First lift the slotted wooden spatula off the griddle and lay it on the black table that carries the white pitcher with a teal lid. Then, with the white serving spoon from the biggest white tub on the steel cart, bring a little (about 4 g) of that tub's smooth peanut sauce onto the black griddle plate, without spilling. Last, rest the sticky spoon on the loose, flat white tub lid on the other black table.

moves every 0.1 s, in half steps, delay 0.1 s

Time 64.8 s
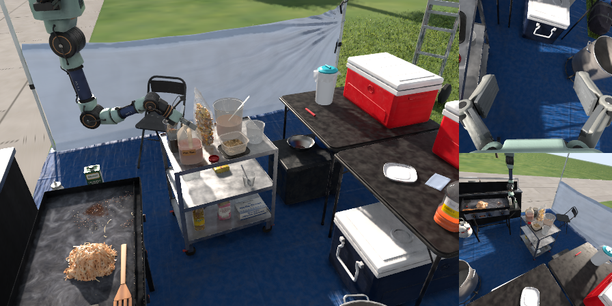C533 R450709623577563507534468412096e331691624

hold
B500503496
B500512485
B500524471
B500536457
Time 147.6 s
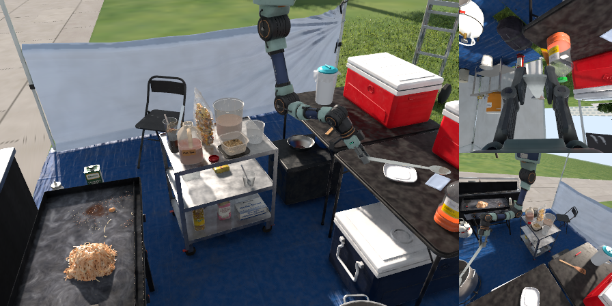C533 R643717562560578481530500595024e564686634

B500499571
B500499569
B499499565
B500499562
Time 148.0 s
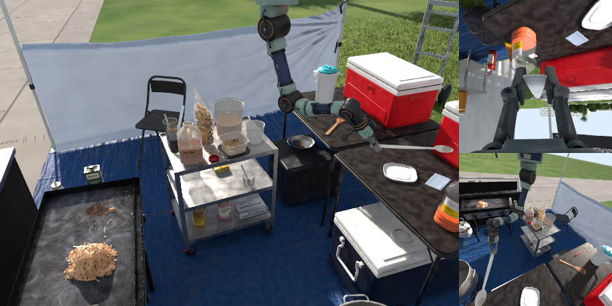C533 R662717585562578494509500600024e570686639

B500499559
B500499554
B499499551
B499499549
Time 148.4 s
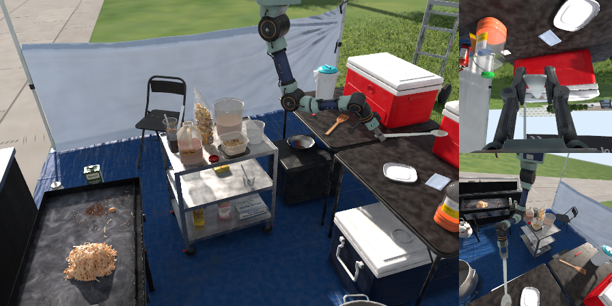C533 R672717604563578504493500600024e573686643

B500499545
B500499541
B500499537
B500500532
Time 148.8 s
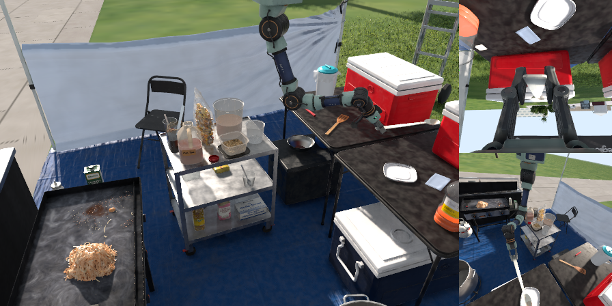C533 R679717624561578514478500598024e575686647

B500500528
B500499523
B500499519
B500500514
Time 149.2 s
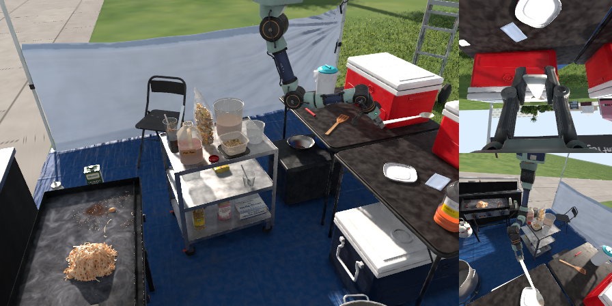C533 R682717634560578518471500596024e576686650

B500500510
B500500506
hold
hold
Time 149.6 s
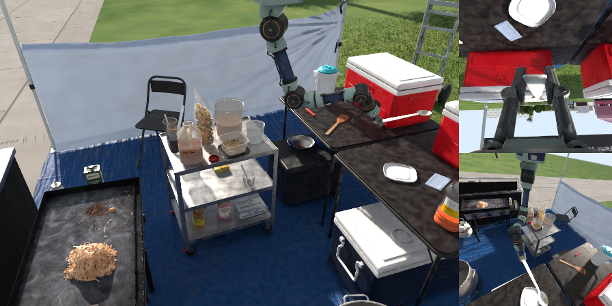C533 R682717638559578520468500595024e577686651

hold
hold
hold
hold
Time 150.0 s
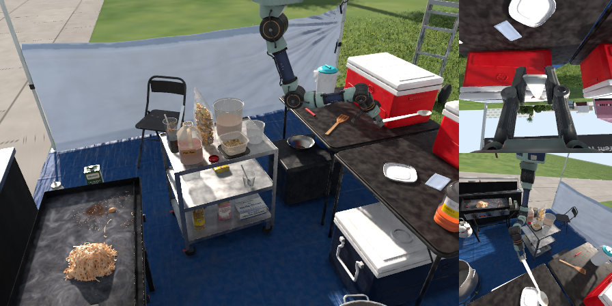C533 R682717638559578520468500595024e577686651

hold
R500502500
R500508500e500510500
R500520500e500522500
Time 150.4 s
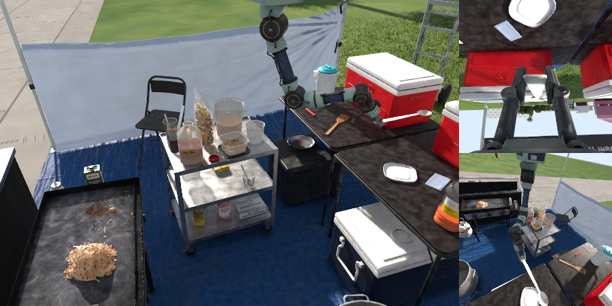C533 R682717638559578520468500595024e577686651

R500532500e500534500
R500542500e500540500
R500550500e498542501
R500550500e498542501
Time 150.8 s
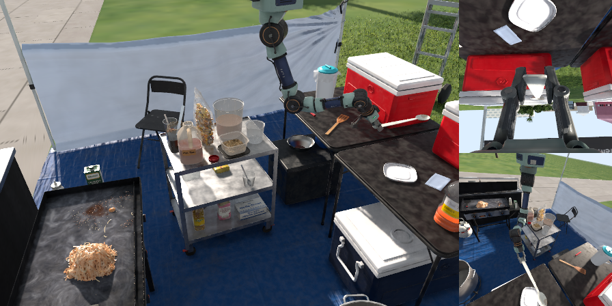C533 R682725638559578520468500595024e577692651

R500544500e498542501
R500540500e500542500
R500540500e500542500
R500542500e500542500
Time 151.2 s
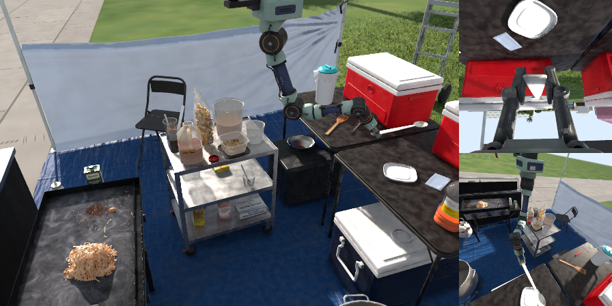C533 R682735638559578520468500595024e577701651

R500540500e500540500
R500538500e500540500
R500538500e500540500
R500540500e500540500
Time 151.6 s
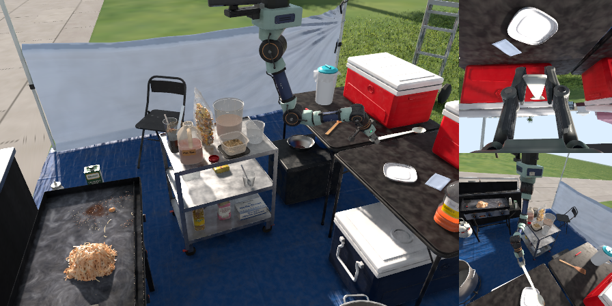C533 R682743638559578520468500595024e577710651

R500540500e500540500
R500540500e500542500
R500540500e500542500
R500542500e500542500
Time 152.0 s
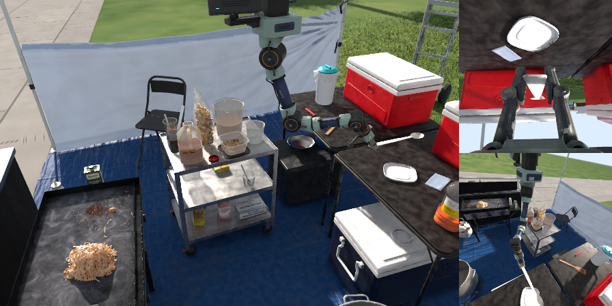C533 R682753638559578520468500595024e577719651

R500538500e500540500
R500530500e502540499
R500518500e502532499
hold
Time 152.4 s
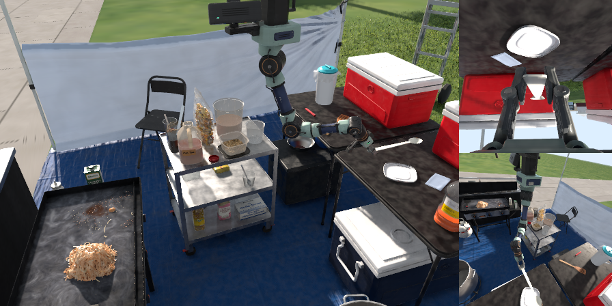C533 R682761638559578520468500595024e577728651

hold
hold
hold
hold
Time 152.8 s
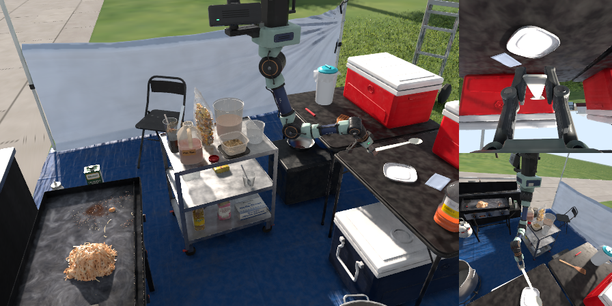C533 R682761638559578520468500595024e577730651

hold
hold
hold
hold
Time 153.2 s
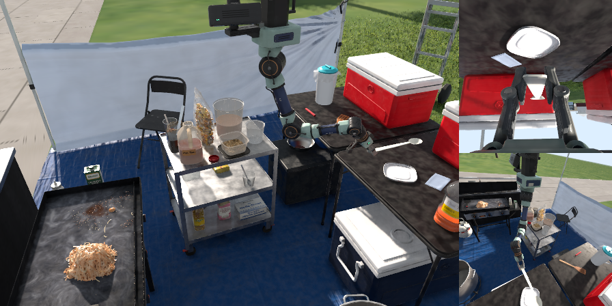C533 R682761638559578520468500595024e577730651

hold
R500522496
R499544491500498500500
R499564487501496497500
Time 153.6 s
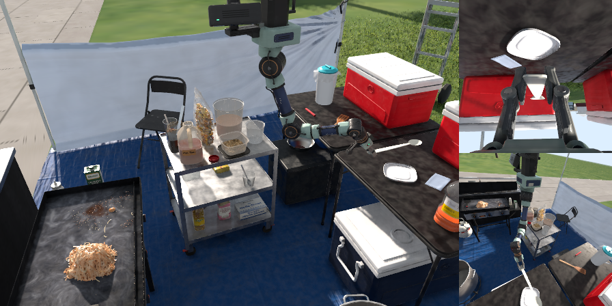C533 R682764638559578521467500595024e577730651

R500580484501496497500
R500592484499496498500
R500596484499496498500
R499584487
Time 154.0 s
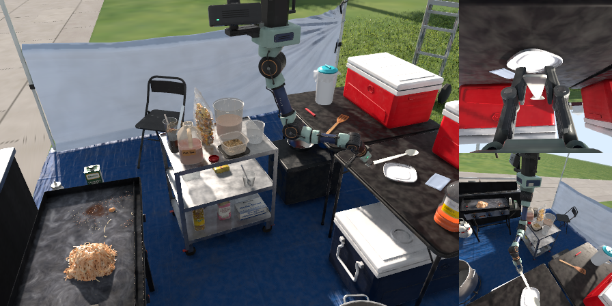C533 R683782634559577523464500593024e577730649

R498576489
R500566493499500498500
R499558494
R498548497
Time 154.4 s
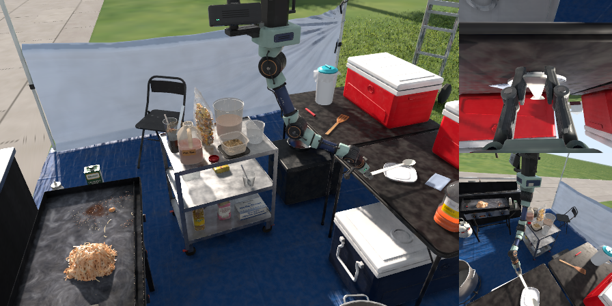C533 R683796633560576524463500593024e581728647

R499536498
R500518500
hold
hold
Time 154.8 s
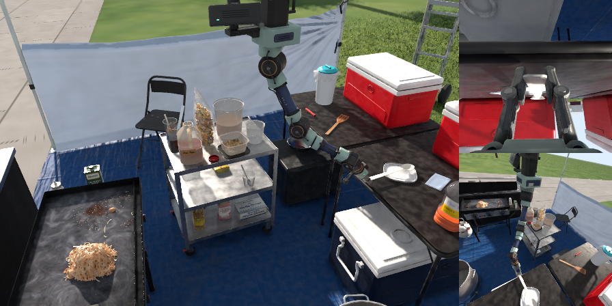C533 R682804632560576524463500593024e585726645

R500500500500498500500
hold
hold
hold
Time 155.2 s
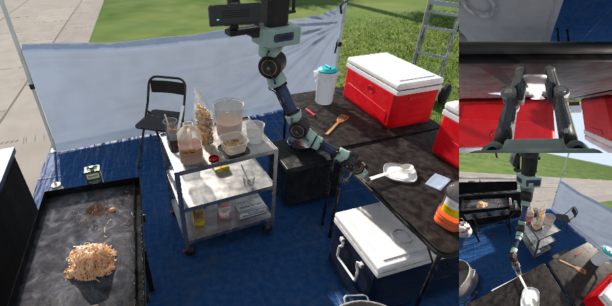C533 R682804632560577524462500593024e585726645

hold
hold
R500502500
R500506500
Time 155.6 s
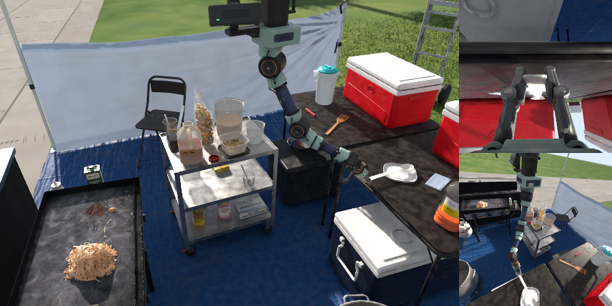C533 R682804632560577524462500593024e585726645

R502510499
R500512500
R500512500
R498512501
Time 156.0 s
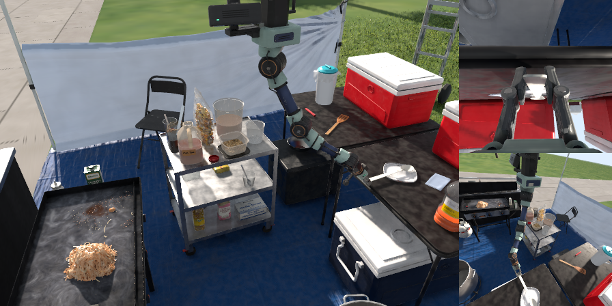C533 R682807632560577524462500593024e586725645

R500510500
R500510500
R500510500
R500500500500500500500
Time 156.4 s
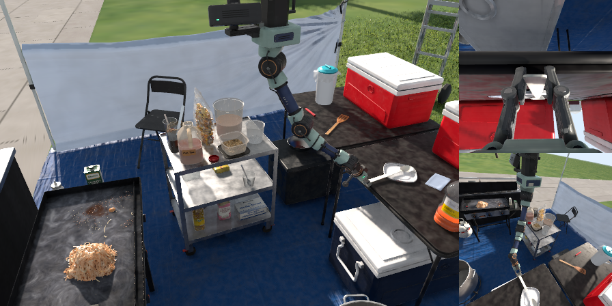C533 R682809632560576524462500593024e588724644

R500500500501500502500
hold
hold
hold
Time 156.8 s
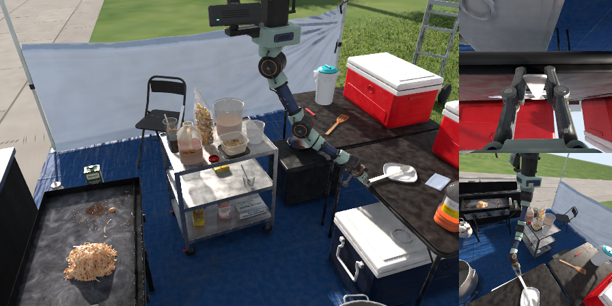C533 R682809632560576525462500593024e588724644

hold
hold
R501500502499500503528
hold
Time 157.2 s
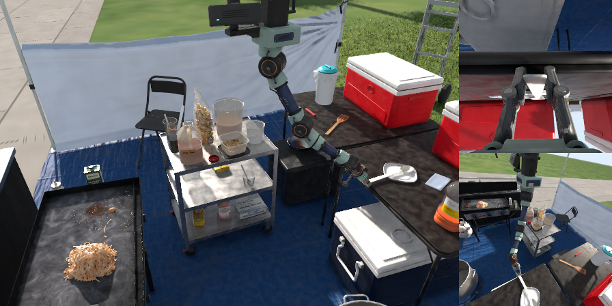C533 R682809632560576525462500593024e588724644

hold
hold
hold
hold
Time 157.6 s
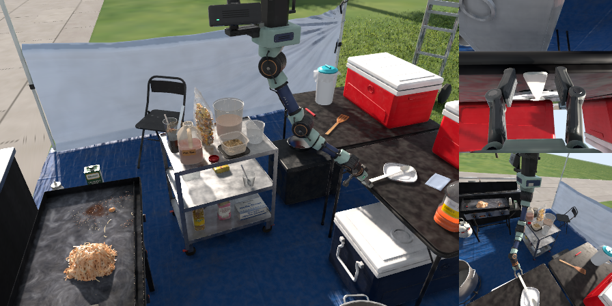C533 R683809632559577524462500593052e588724644

hold
hold
hold
R494478497
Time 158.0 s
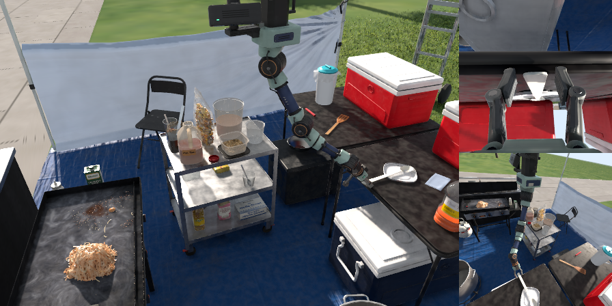C533 R683809632559577524462500593052e588724644

R488454495
R480436493
R476420491499500498500
R470410488
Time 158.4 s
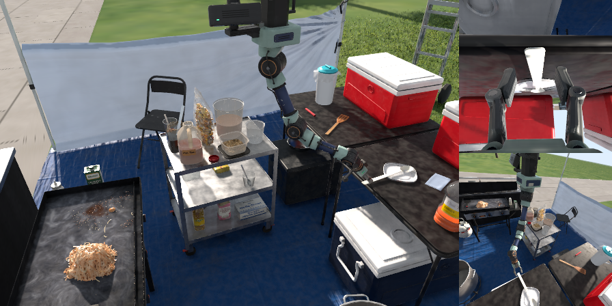C533 R680797631559577524463500593052e581728646

R464410486502500499500
R466412485
R467422487
R475444489
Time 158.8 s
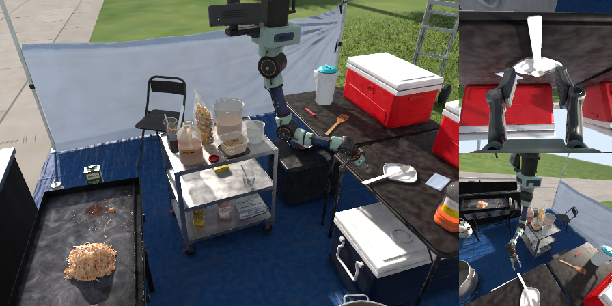C533 R673780628560577523463501593052e570732650

R482460492
R491480496
hold
hold
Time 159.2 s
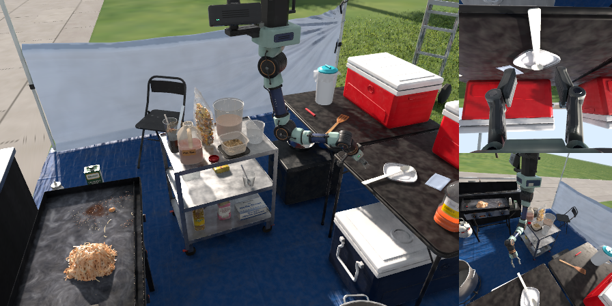C533 R668771627560576524463500593052e567733650

hold
hold
hold
hold
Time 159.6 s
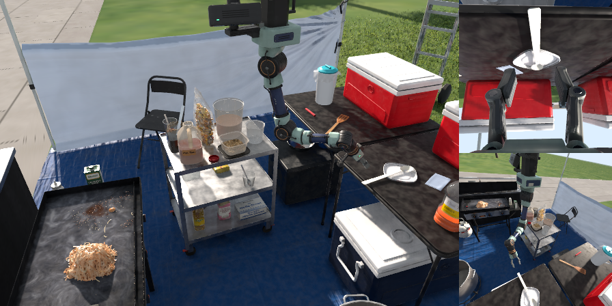C533 R668771626560576524463500593052e567732650

hold
hold
hold
hold
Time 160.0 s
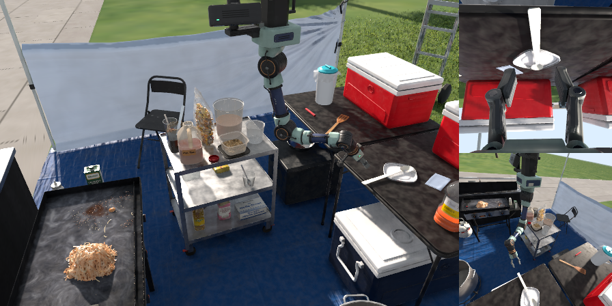C533 R668771626560576524463500593052e567732650

hold
hold
hold
hold
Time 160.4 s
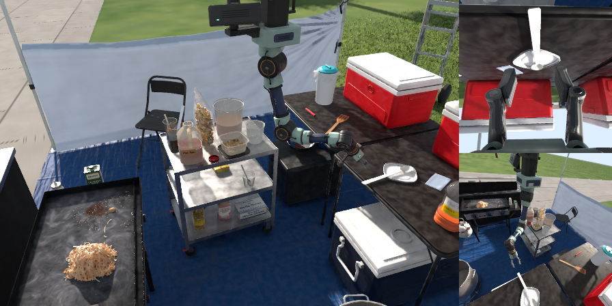C533 R668771626560576524463500593052e567732650

hold
hold
hold
hold
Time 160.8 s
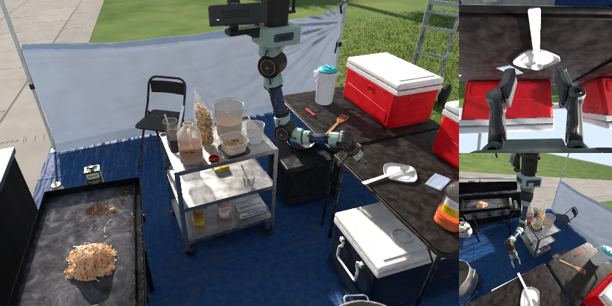C533 R668771626560576524463500593052e567732650

done
